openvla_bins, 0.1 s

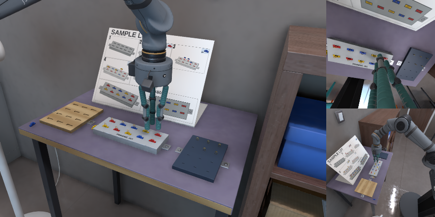R -31 46 740, -4 89 46, 82 -24 52, 22. Base. Camera 441, 4 -89 -46

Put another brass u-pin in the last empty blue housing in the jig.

147 133 120 128 128 128 44 128 128 128
